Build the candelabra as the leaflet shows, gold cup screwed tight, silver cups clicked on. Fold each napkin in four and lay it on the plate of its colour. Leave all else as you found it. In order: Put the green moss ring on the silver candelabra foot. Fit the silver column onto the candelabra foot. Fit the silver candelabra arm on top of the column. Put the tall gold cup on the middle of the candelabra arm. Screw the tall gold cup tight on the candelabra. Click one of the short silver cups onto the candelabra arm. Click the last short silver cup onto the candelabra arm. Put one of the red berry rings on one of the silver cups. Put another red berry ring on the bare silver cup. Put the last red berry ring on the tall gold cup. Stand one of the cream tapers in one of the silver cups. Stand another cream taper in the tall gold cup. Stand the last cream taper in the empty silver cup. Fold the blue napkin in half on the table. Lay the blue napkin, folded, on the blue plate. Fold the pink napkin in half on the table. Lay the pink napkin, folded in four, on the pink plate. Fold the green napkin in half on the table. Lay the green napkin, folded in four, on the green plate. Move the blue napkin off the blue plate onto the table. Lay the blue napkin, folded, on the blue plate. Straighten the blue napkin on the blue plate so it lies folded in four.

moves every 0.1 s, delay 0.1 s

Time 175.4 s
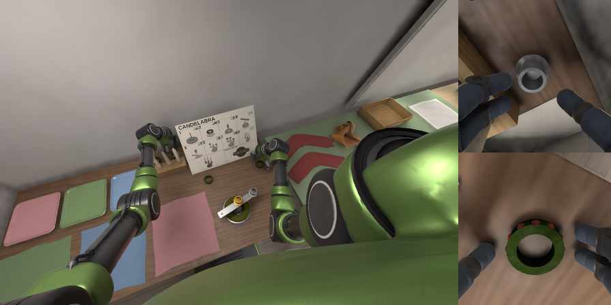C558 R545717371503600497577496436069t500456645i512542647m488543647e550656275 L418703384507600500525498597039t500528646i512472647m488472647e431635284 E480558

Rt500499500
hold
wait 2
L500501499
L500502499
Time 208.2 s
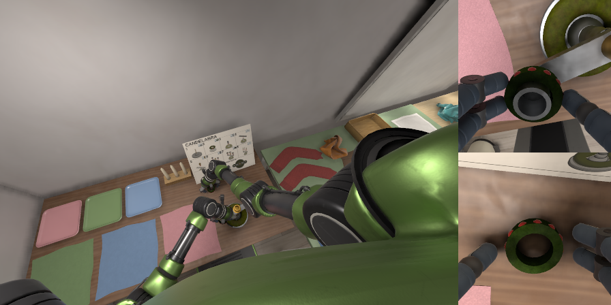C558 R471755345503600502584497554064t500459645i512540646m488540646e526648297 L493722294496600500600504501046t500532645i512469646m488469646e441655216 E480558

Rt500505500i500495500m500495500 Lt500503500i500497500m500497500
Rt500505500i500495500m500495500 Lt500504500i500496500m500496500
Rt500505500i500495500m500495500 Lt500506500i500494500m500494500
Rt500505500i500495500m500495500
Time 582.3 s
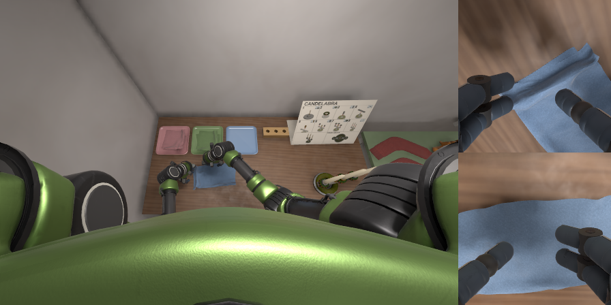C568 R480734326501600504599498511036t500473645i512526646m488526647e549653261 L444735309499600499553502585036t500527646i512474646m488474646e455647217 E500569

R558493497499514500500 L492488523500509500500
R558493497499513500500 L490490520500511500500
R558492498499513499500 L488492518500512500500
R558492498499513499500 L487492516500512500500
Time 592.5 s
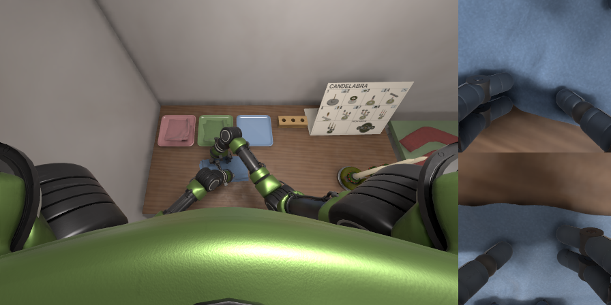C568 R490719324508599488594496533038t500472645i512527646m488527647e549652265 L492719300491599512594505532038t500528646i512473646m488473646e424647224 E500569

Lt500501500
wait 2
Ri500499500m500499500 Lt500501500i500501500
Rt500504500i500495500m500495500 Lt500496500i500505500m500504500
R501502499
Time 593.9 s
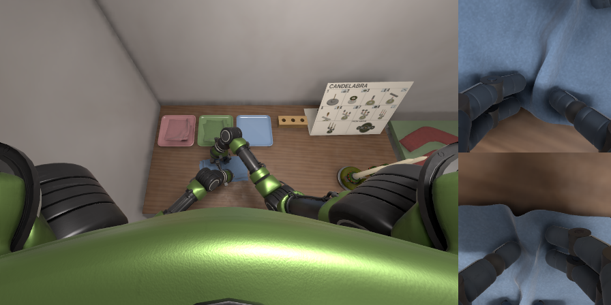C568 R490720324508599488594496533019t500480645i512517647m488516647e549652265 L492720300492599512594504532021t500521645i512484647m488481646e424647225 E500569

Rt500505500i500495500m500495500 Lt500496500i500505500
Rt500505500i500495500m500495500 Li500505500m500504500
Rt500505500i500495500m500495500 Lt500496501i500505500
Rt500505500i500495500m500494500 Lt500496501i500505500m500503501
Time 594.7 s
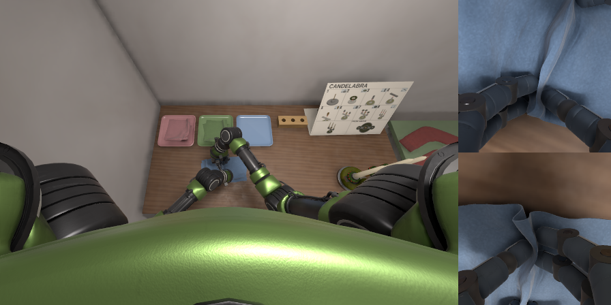C568 R490720325508599489594496533001t500490646i512509647m488505647e548652265 L492720300492599512595504532006t500514646i512495647m488488646e423647225 E500569

Rt500501500i500494500 Lt500494499m500505500
Rt500501499i500493499m500496498 Lt500493499m500505500
Rt500504498i500497498 Lt500498499m500505500
Rt500517492i500488494m500486493 Lm500503500
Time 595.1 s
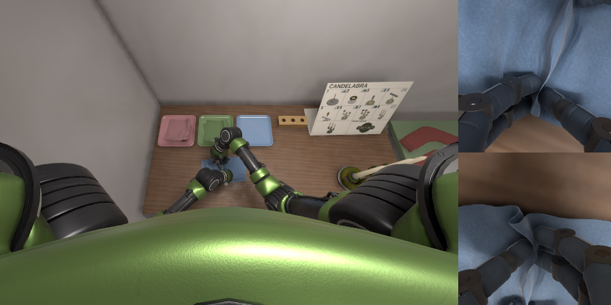C568 R490720325508599489594496533000t500490647i512507648m488505648e549652265 L492720300492599512595504532000t500511646i512497648m488492647e424647225 E500569

Rt500528484i500479489m500477488 Lt500485492i500513493m500510495
Rt500534477i500474485m500471483 Lt500473485i500522488m500519490
Lt500465478i500528483m500524486
Lt500467479
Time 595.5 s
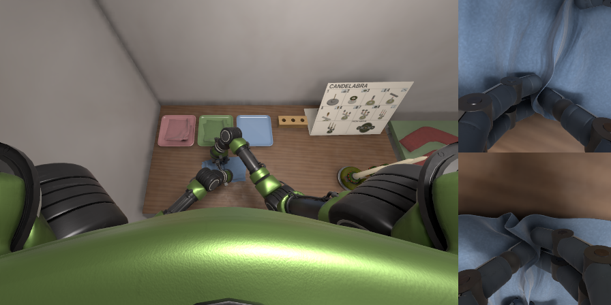C568 R490720324508599488594496533000t500493645i512505646m488504648e549652265 L492720300492599512595504532000t500510645i512498647m488496645e424647225 E500569

Rt500532479
hold
hold
hold
L499502498
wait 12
R500500500 L499500498
R500498500 L499498498
R500493500 L499493498
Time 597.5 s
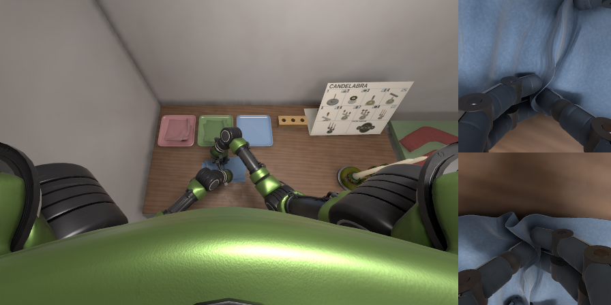C568 R490720324508599488594496533000t500493645i512505646m488504647e549652265 L492720300491599512594504532000t500509645i512498647m488497645e424647225 E500569

R501487500 L499488498
R501482500 L500483498
R501478500 L501479498
R500477500 L501478499
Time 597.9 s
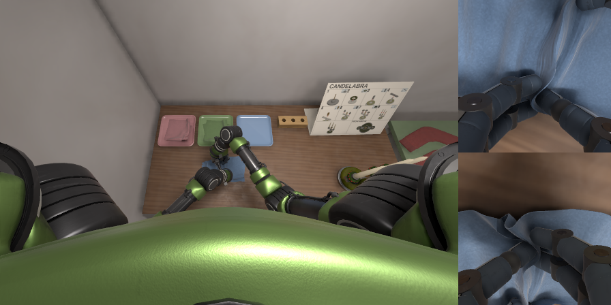C568 R490717324508599488594496533000t500493645i512505646m488504647e549653264 L491717300491599512594504532000t500509645i512498647m488497645e423647224 E500569

R500476500 L501477499
R500478500 L500479499
R500480500 L500481499
R500485500 L500485499
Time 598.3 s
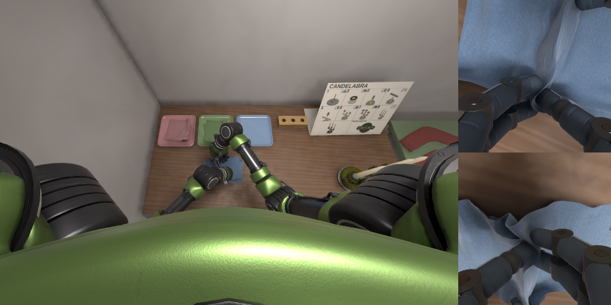C568 R490709324508599488594496533000t500493645i512505646m488504647e549653264 L492709300491599512595504532000t500509645i512498647m488497645e423647223 E500569

R500489500 L500490499t500470481i500526484m500519489
R500493500 Lt500475486i500522488m500515492
Lt500472483i500524486m500517490
L501499499t500476487i500520489m500514493
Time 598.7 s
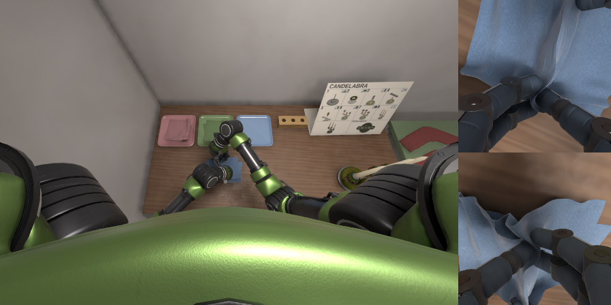C568 R490706324508599488594496533000t500493645i512505646m488504647e549653264 L491706300491599512594504532000t500509645i512498647m488497645e423646223 E500569

Lt500477488m500513493
Lt500474486i500522488m500515492
Lt500472483i500524486m500518490
Lt500468479i500527483m500521488
L500499498
R501498500 L500497498
R501495500 L500495498
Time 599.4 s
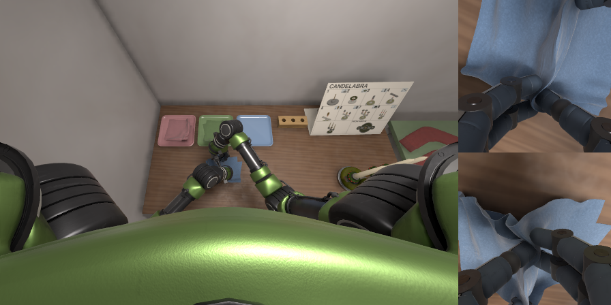C568 R490705324508599488594496533000t500493645i512505646m488504647e549653264 L492705300491599512594504532000t500509645i512498647m488497645e423647223 E500569

R500492499 L500492499
R500489499 L500490499
R500487499 L501488499
R501487500 L501487498
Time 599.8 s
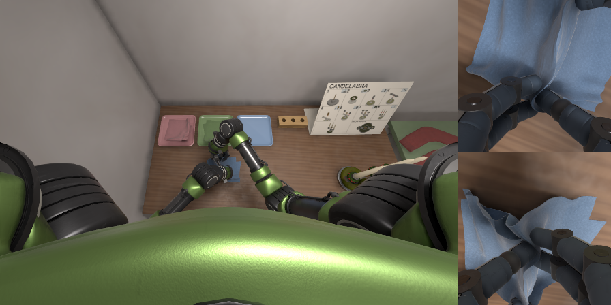C568 R490703324508599488594496533000t500493645i512505646m488504647e549653264 L491703300491599512594504532000t500509645i512498647m488497645e423646223 E500569

R500487500 L501487498
R500490500 L500490499
R500492500 L500493499
hold
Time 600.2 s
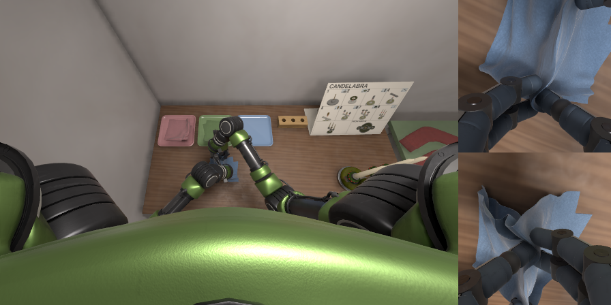C568 R490699324508599488594496533000t500493645i512505646m488504647e549652265 L491699300491599512594504532000t500509645i512498647m488497645e422646223 E500569

hold
hold
R501499499 L501499498
hold
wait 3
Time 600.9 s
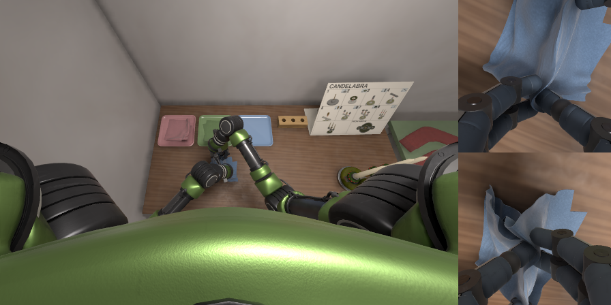C568 R490698324508599488594496533000t500493645i512505646m488504647e549652265 L492698300491599512594505532000t500509645i512498647m488497645e423647223 E500569

hold
R501497500 L500497499500500499500
R501492500500500501500 L500493499500500498500
R501484501500500502500 L501485500500500497500
R502477502500501503500 L501477500501501497500
R504470504500502503500 L502470502501502497500
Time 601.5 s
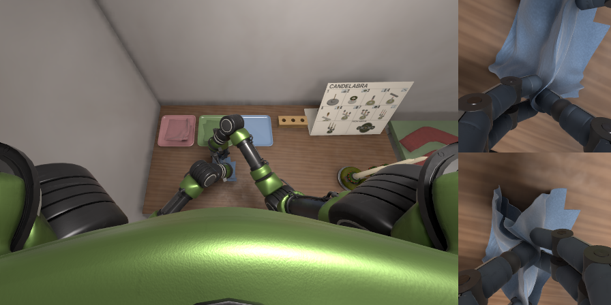C568 R490695324507599488594497533000t500493645i512505646m488504647e549652265 L492695300493599512595502532000t500509645i512498647m488497645e423646222 E500569

R506466506500504503500 L503466505501503497500
R510465511501506503500 L504466509502506498500
R514467515502509503500 L506468514503509498500
R518472520503512502500 L507473519504512499500
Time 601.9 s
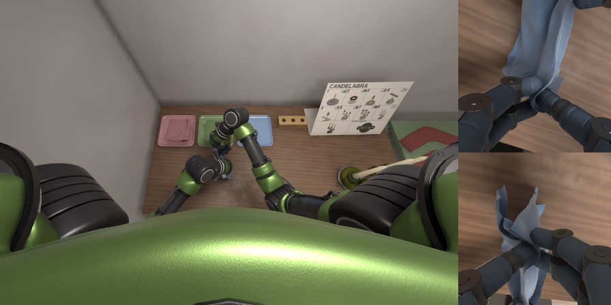C568 R492685327503599488596500528000t500493645i512505646m488504647e549652266 L493685303497599514596499528000t500509645i512498647m488497645e425647223 E500569

R521478523504515502500 L508478522504515499500
R523484524505516501500 L509483525505517500500
R524488524506517501500 L509488526505517501500
R524492523506517501500 L509492525506517502500
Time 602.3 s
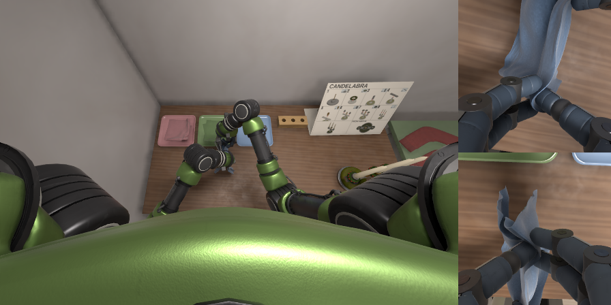C568 R498678334499600492599502513000t500493645i512505646m488504647e550652267 L495678310501598520599497512000t500509645i512498647m488497645e431650227 E500569

R524494522506518501500 L509494525506518502500
R524496521507518502500 L508497525506518502500
R523497520507518502500 L508498525506518502500
R523499519507517502500 L508499524506517502500
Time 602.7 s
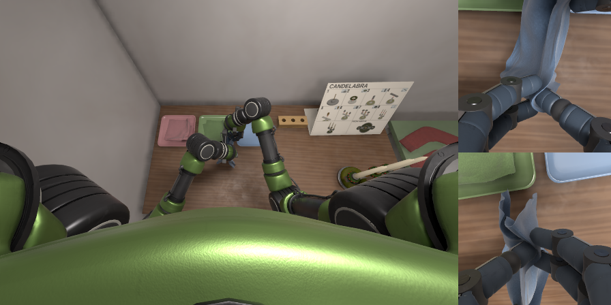C568 R506676342496600499600504493000t500493645i512505646m488504647e552652266 L497677319503597526600499492000t500509645i512498647m488497645e438652235 E500569

R522499519507517502500 L508499524506517503500
R522499518507517503500 L508499525507517503500
R522500518507517503500 L509499526507517503500
R522500518507517503500 L509499526506517504500
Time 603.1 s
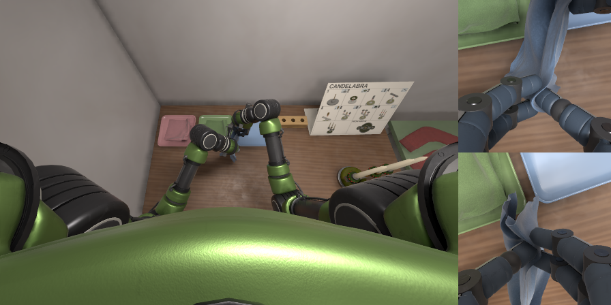C568 R513676348494600507596508474000t500494645i512505646m488504647e554653263 L500676328505595532596504474000t500509645i512498647m488497645e442653242 E500569

R522500518507517504500 L509500527506517504500
R522500518506517504500 L510500528506518505500
R522499519506517504500 L510500528506518505500
R522499519506517504500 L511499529506517505500
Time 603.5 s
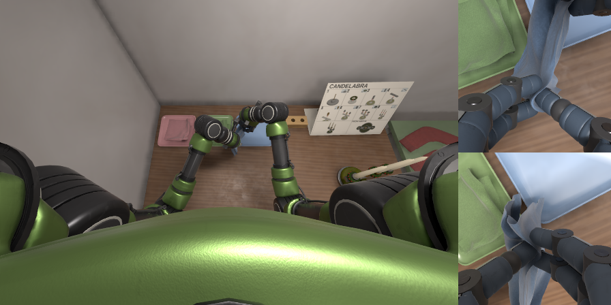C568 R519676355491598515589515457000t500494645i512505646m488503647e555653259 L503676337507593537589511456000t500509645i512498647m488497645e447654251 E500569

R522500519506517505500 L511499530505517505500
R522500518506517505500 L511499531505517505500
R522500518506517505500 L511499531505517506500
R521500519506517505500 L512499532506517506500
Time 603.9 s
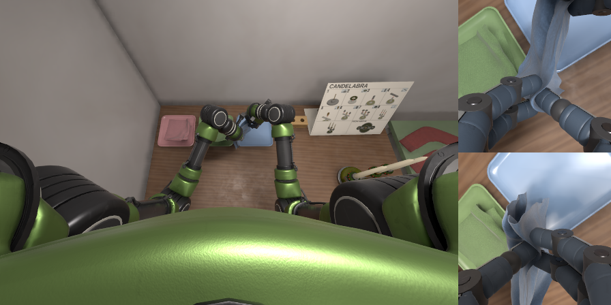C568 R525676361489597522580522444000t500494645i512505646m488503647e556653257 L506676346509591540580517443000t500508645i512498647m488497645e452653261 E500569

R521500519506517506500t500529481i500477487m500474484 L512499532506517506500
R521500520506516506500t500530480 L513499533506516506500
R521500520506516506500t500531479i500475486m500473483 L513500534505516507500
R520500521505516506500 L513500535505516507500
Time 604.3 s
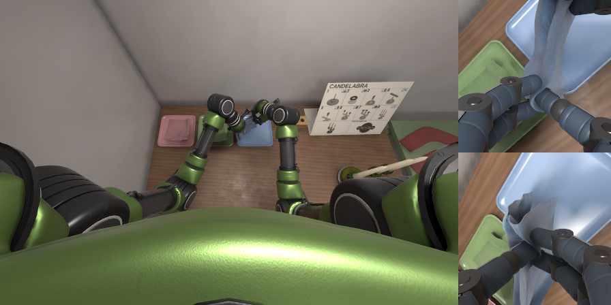C568 R533676368487594531565531430000t500494645i512505646m488503647e556653256 L511676358511589544565527429000t500508645i512498647m488497645e457651271 E500569

R519500522505515506500 L513500536505515507500
R518500522505514506500 L513499536505514507500
R517500523505514506500 L514499536504514507500
R517499523505513506500 L513500536504513507500
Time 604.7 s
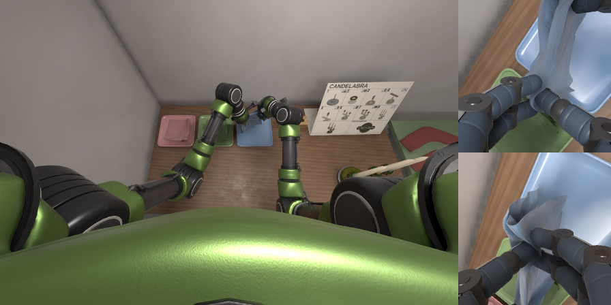C568 R539677376486592537550539422000t500494645i512505646m488503647e556653257 L515677370512588547550536421000t500508645i512498647m488497645e462646282 E500569

R516500523504513506500 L513500536504513506500
R515500521504512506500t500529481i500477487m500474484 L512500533504512506500
R513500518504510505500t500530481 L511499529504511505500
R509499514503508504500t500531479i500475486m500473483 L508499522503508504500
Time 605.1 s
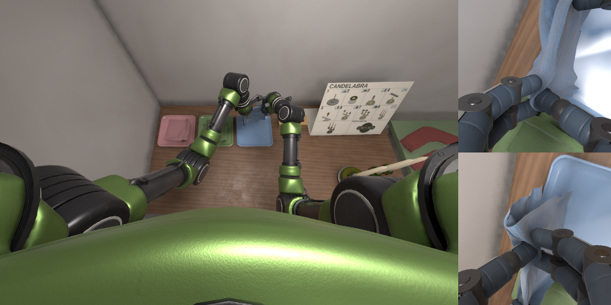C568 R544677384485589543535546418000t500494645i512505646m488503647e557653260 L519677381512587548535542416000t500508645i512498647m488497645e468640292 E500569

R506499509502506502500 L505499515502505503500
L502499508
hold
hold
